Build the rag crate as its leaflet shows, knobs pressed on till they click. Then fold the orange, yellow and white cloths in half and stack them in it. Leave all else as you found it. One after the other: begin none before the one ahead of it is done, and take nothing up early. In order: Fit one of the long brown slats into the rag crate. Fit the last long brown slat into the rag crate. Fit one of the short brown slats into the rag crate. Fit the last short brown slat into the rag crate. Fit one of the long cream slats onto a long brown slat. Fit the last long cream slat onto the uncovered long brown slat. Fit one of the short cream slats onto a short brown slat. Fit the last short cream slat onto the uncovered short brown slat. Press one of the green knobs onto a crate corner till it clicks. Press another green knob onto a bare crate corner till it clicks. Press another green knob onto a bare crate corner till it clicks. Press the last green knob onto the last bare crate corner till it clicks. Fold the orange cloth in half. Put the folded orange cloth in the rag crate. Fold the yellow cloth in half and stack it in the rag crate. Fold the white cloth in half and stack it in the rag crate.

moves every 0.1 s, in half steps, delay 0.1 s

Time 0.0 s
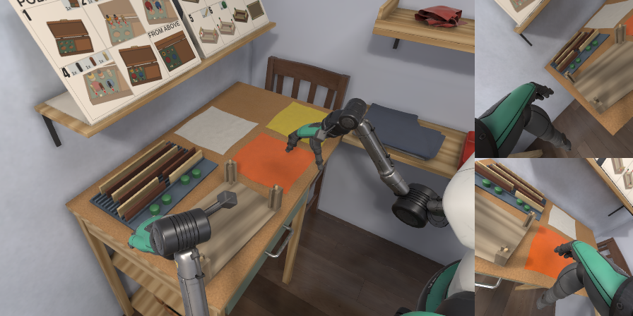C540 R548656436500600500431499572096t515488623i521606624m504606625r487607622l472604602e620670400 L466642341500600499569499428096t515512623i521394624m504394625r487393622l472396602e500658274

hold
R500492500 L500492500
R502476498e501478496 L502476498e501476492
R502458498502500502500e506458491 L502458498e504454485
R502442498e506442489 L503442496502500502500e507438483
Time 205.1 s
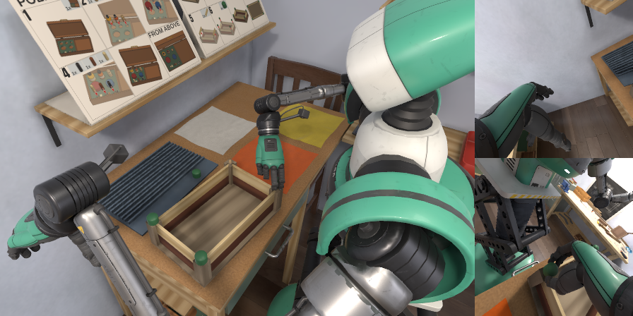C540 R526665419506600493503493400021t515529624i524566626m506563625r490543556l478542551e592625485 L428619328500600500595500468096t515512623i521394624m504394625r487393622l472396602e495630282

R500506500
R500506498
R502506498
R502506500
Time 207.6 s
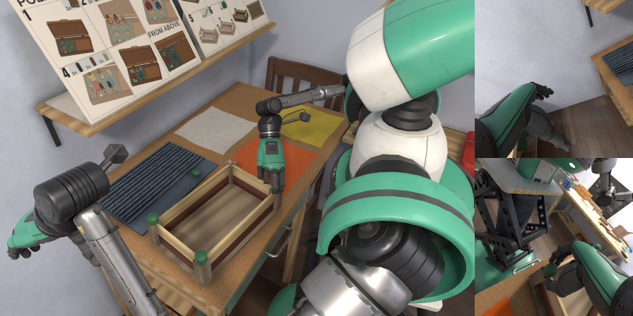C540 R526667419503600497503497400032t515523624i524571625m506570625r490540566l479539559e593624485 L428619328500600500595500468096t515512623i521394624m504394625r487393622l472396602e495630282

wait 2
Rt500504500i500496500m500496500
R500502500
Rt500504500m500496500
Rt500504500i500501500m500501500
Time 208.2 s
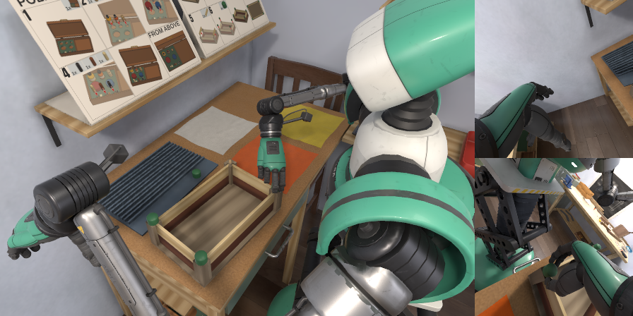C540 R526667419502600498503497400027t515527624i524568625m506567625r490540566l479539559e593624485 L428619328500600500595500468096t515512623i521394624m504394625r487393622l472396602e495630282

Rt501505499i500498500m500498499
Rt502520494i499490498m499490497r500500498l500500498
Rt504533486i498482494m499483493r500500497
Rt504536483i497480493m499481492l501500497
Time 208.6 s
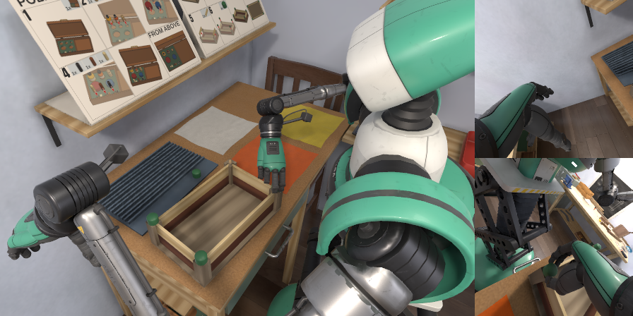C540 R526667419502600498503497400023t515529624i524568625m506566625r490540565l479539558e593624485 L428619328500600500595500468096t515512623i521394624m504394625r487393622l472396602e495630282

Rt504536483i497479493m499481492r500500497
Rr500500497l501501498
Rt505534485i497481494m500483493l500500498
Rt504531487i497482494m501485494r500500497l500500498
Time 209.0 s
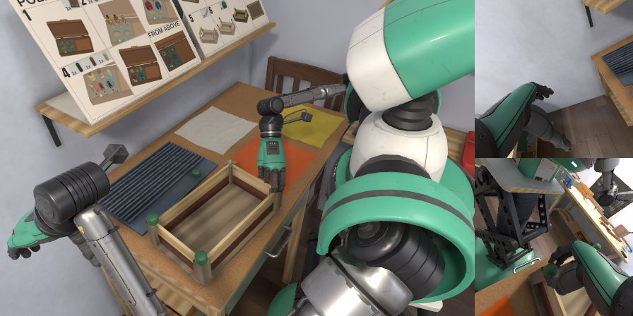C540 R526667419502600498503497400020t515531624i524567625m504564624r490540561l479540555e593624485 L428619328500600500595500468096t515512623i521394624m504394625r487393622l472396602e495630282

R500504500t503528489i497484495m501487495l500500498
R500506500t503524491i498486496m501488496r500501497l500501498
R502508500t502522492i498487496m501490496l500501498
R502510500t502520493l500501498
R502512500t502519494i498488497m500491497r500501499
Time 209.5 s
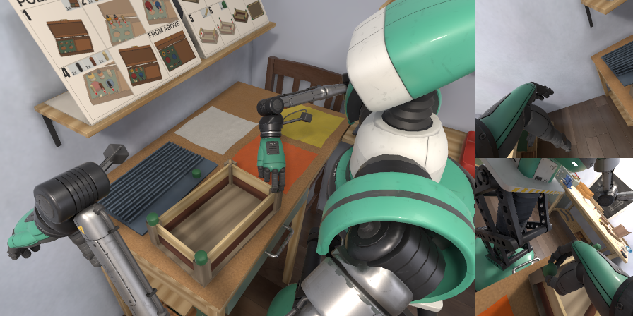C540 R526667419502600497503497400021t515530624i524567625m506565625r490541558l479541552e593624485 L428619328500600500595500468096t515512623i521394624m504394625r487393622l472396602e495630282

R502514502t502522493m500490497l500501499
R502514502t502524491i498487496m500489496r499501499
R502514502t502525491i498486496r499501499
R502512500
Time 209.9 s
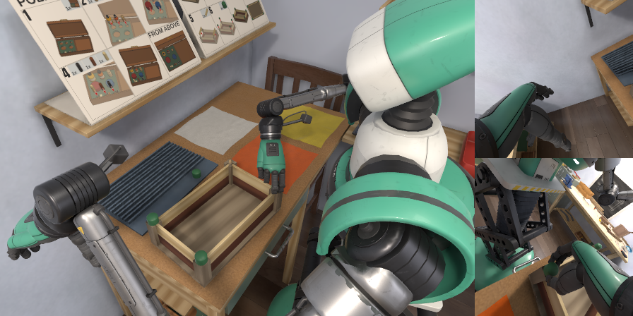C540 R526668419502600497503497400020t515531623i524566625m507565625r490542556l478542551e593624485 L428619328500600500595500468096t515512623i521394624m504394625r487393622l472396602e495630282

R502514500m499488495r500501499
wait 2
R502510500
R502506500
R502502500
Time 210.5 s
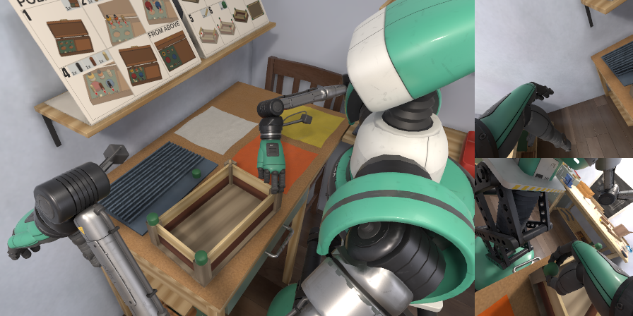C540 R526668419502600498503498400020t514531623i524566625m506564624r490543556l478542551e593624485 L428619328500600500595500468096t515512623i521394624m504394625r487393622l472396602e495630282

R502498500t503523492i498488497m500489496
R502496500
R502494500
R502494500t503522493i498489497m500490496
Rt503520493
R502494500
Rt502519494i498490497m500491497
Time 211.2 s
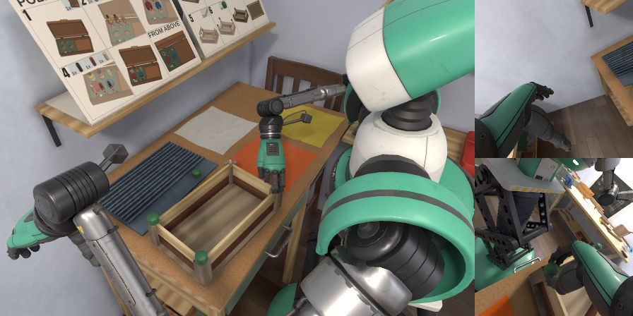C540 R526668419502600498503497400020t515530624i524567625m506565625r490543556l478542551e593624485 L428619328500600500595500468096t515512623i521394624m504394625r487393622l472396602e495630282

Rt502518494
hold
R500496500
hold
R500494500
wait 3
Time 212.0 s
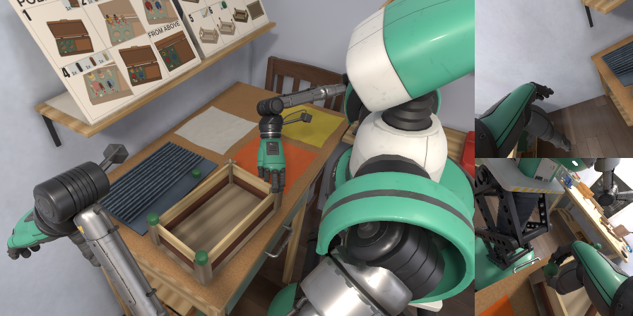C540 R526667419502600498503497400021t515530624i524567625m506565625r490543556l478542551e593624485 L428619328500600500595500468096t515512623i521394624m504394625r487393622l472396602e495630282

Rt502517494i499491497
R502494498
R502492498
Rt502520493i498489497m499490495
Rt503522492i498488497m499489495
Rt503523492
Rm500488495
